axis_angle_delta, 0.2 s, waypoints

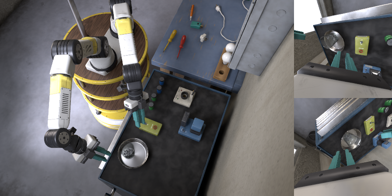R 428 -677 1112, 50 16 -85, 29 89 34, 20. L 503 -475 1113, 27 -45 -85, 35 87 -34, 20. Camera 761 -827 2225, -23 39 -89, 91 41 -5

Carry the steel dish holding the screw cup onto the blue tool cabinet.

done
